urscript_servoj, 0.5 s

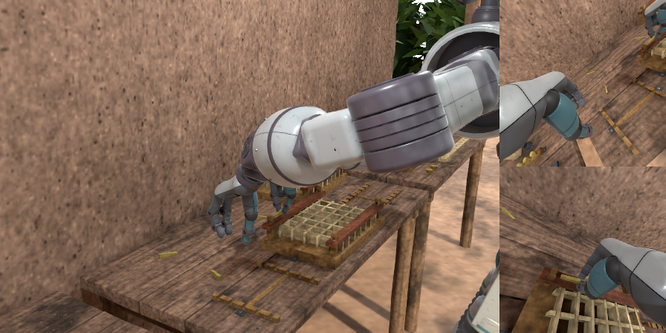R joints 55 32 -67 113 12 -92 78, 619 -33 110, 3 0 -100, 98 -21 3, 0, tips 22 45 153, 26 67 155, 9 56 79. L joints 73 95 -83 130 52 -39 40, 484 418 225, 0 0 -100, -98 22 0, 48, tips 22 -23 153, 30 -92 155, 6 -92 155. Torso joints 541. Base. Camera -194 1380 754, 53 -80 -30, -83 -55 0
servoj([0.9523, 0.5501, -1.1779, 1.9774, 0.2056, -1.6032, 1.3699]) # right
rq_move(255) # right
set_thumb([0.022, 0.045, 0.153]) # right
set_index([0.026, 0.067, 0.155]) # right
set_middle([0.009, 0.056, 0.079]) # right
servoj([1.2745, 1.6507, -1.4491, 2.2698, 0.9147, -0.6848, 0.6898]) # left
rq_move(151) # left
set_thumb([0.022, -0.023, 0.153]) # left
set_index([0.030, -0.092, 0.155]) # left
set_middle([0.006, -0.092, 0.155]) # left
set_torso([0.541])
set_base([0.000, 0.000, 0.0000])

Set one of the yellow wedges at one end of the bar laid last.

servoj([0.9473, 0.5264, -1.1861, 1.9582, 0.1866, -1.6044, 1.3760]) # right
set_thumb([0.024, 0.058, 0.149]) # right
set_index([0.027, 0.055, 0.150]) # right
set_middle([0.009, 0.056, 0.078]) # right
rq_move(152) # left
set_thumb([0.022, -0.024, 0.153]) # left
set_base([0.000, 0.000, 0.0003])
